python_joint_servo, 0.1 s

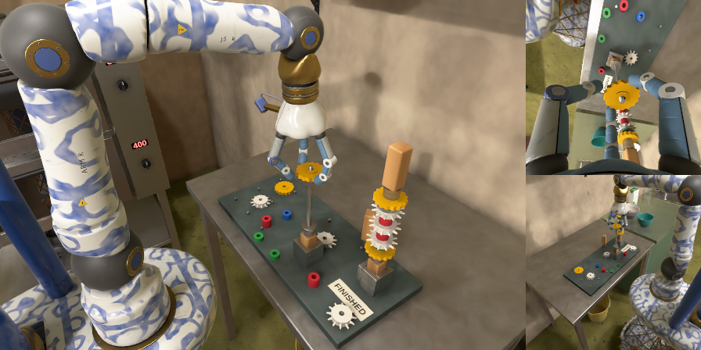R joints -44 0 -52 102 0 76 4, 427 -52 277, 4 -1 -100, 98 -21 4, 50, tips 0 -26 144, 32 14 146, -35 15 146. Torso joints 571. Base. Camera 94 -488 661, 40 71 -58, 85 -52 -5
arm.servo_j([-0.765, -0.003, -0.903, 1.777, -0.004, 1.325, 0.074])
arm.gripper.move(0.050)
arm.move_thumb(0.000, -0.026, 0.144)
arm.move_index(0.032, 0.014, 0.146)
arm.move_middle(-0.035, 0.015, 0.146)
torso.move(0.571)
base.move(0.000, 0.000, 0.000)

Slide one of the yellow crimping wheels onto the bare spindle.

arm.servo_j([-0.763, 0.000, -0.902, 1.789, -0.002, 1.311, 0.072])
arm.gripper.move(0.035)
arm.move_thumb(0.000, -0.025, 0.144)
arm.move_index(0.020, 0.012, 0.143)
arm.move_middle(-0.022, 0.012, 0.143)
